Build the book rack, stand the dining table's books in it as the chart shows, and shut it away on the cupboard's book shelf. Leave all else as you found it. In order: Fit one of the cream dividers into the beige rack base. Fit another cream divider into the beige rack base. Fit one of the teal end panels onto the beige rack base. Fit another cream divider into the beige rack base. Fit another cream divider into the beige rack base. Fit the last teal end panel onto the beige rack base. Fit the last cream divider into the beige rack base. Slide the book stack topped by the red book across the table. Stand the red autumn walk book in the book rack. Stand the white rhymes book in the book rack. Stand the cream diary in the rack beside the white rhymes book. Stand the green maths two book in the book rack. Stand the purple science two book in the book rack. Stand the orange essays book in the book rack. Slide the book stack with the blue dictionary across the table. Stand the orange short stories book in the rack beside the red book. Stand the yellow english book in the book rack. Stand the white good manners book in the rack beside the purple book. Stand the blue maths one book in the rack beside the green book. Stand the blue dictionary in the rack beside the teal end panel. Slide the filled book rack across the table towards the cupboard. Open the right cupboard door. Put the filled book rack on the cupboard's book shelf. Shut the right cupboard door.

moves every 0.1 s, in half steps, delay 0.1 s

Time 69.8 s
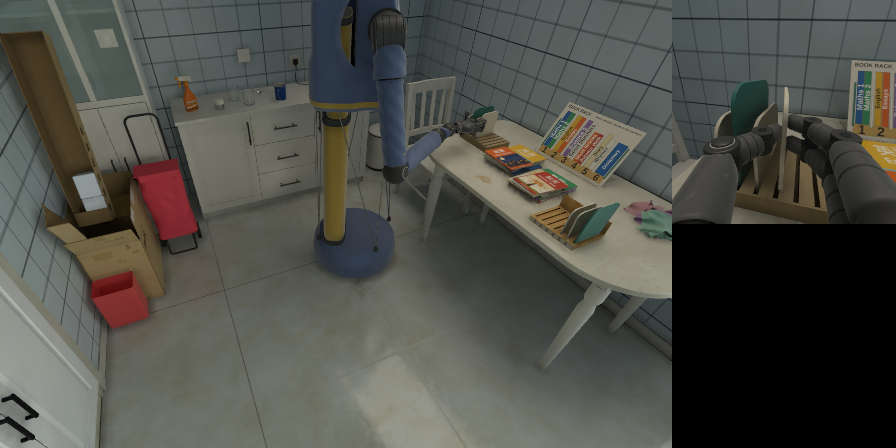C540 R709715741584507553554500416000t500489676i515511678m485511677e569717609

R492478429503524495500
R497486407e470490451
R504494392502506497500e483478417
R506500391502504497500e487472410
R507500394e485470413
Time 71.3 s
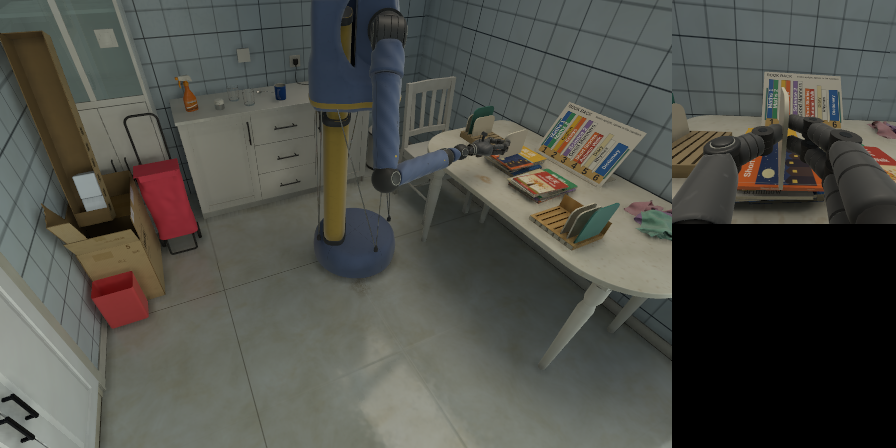C540 R714708665593499536536501407000t500489675i515511678m485511678e551695561

R506498396502502497500e484450443
R505498393e485450446
R505498393501504498500e486452448
R505498393
R507498394502502497500
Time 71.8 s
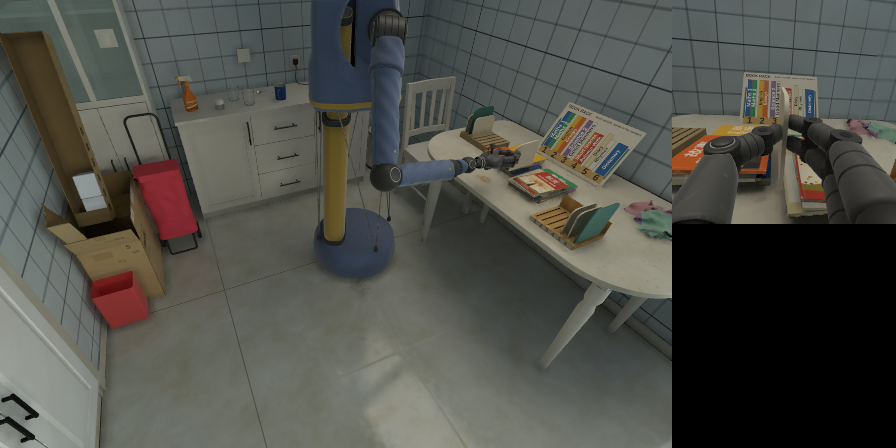C540 R716709633594497534534501406000t500489675i515511678m485511678e547683545

R505500393
R504498395501502498500e489456462
R505496393499504497500e493456464
R505498393499504497500i500481491e494462469
R506498396502504497500e494466474
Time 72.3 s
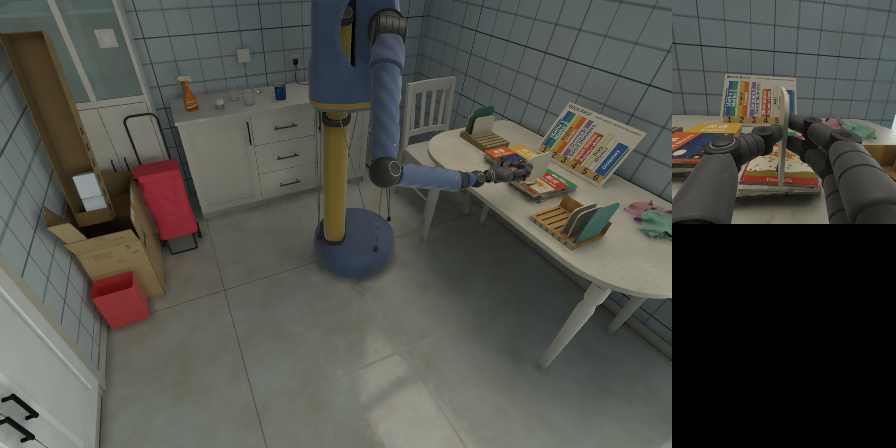C540 R718709604594495532532501405000t500489675i515511678m485511678e545670534

R506498396e495470476
R505498393
R505498393501502498500
R507496394
R506500396501504498500e506484490
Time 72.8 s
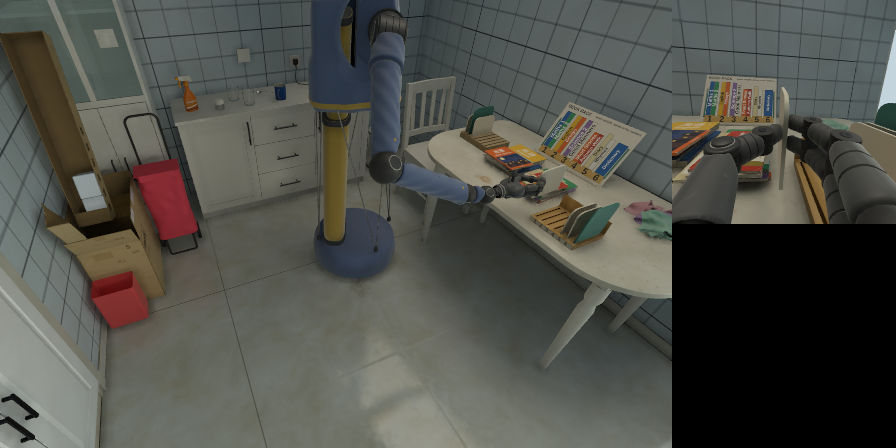C540 R720710576595494531531502405000t500489675i515511678m485511678e543662528

R510504400
R515510408499502497500
R523516419
R526520430
R523518442
